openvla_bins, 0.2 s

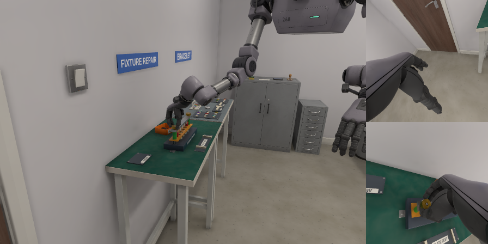R -41 17 1121, -1 95 30, -64 -23 73, 27, tips 14 27 124, 22 69 125, 5 68 125, -12 43 55, -28 40 51. L 479 66 697, -1 95 30, 79 -18 59, 96, tips 15 12 123, 26 -105 124, 5 -106 125, -16 -106 122, -40 -102 103. Base. Camera 476, 1 -95 -30

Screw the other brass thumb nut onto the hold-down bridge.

129 128 128 130 56 104 72 128 128 128 128 128 128 128 128 128 128 128 128 128 128 128 128 128 128 128 128 128 255 128 128 128 128 128 128 128 128 128 128 128 128 128 128 128 128 128 128
